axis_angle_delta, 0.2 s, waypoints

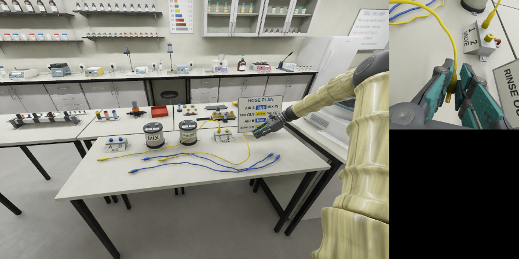R 717 -664 89, 30 70 -65, 92 -40 0, 14. Base. Head -20 32. Camera 134 -35 600, 79 -29 -53, -35 -94 0

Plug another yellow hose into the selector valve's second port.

position: -1.5 -2.3 -2.3; rotation: -0.68 0.26 0.69 12.3; gripper: 0.0
base: 0.0 0.0 0.0
head: 0.1 0.0
